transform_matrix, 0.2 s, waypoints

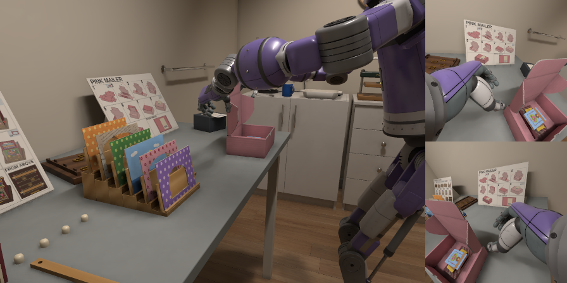R 539 -162 981, -13 69 -71, 98 18 0, 41, tips 15 19 124, 21 75 125, 4 75 125, -12 76 121. L 523 206 981, -7 -70 -71, -100 9 0, 41, tips 15 -19 125, 21 -75 125, 4 -75 125, -12 -76 122. Base. Camera 169 1139 1146, 36 -89 -27, -93 -38 0
right matrix: -0.130 0.984 -0.126 0.539 0.696 0.181 0.694 -0.162 0.706 0.002 -0.708 0.981; gripper: 0.041; thumb: 0.015 0.019 0.124; index: 0.021 0.075 0.125; middle: 0.004 0.075 0.125; ring: -0.012 0.076 0.121
left matrix: -0.065 -0.996 -0.068 0.523 -0.704 0.094 -0.704 0.206 0.707 0.002 -0.707 0.981; gripper: 0.041; thumb: 0.015 -0.019 0.125; index: 0.021 -0.075 0.125; middle: 0.004 -0.075 0.125; ring: -0.012 -0.076 0.122
base: 0.000 0.000 0.000

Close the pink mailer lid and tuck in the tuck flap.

right matrix: -0.182 0.971 -0.158 0.540 0.696 0.241 0.676 -0.157 0.694 0.013 -0.720 0.979; gripper: 0.042; index: 0.021 0.076 0.125; middle: 0.004 0.076 0.125; ring: -0.012 0.077 0.121
left matrix: -0.118 -0.988 -0.101 0.524 -0.708 0.155 -0.689 0.202 0.696 -0.010 -0.718 0.979; gripper: 0.042; thumb: 0.015 -0.018 0.125; index: 0.021 -0.076 0.125; middle: 0.004 -0.076 0.125
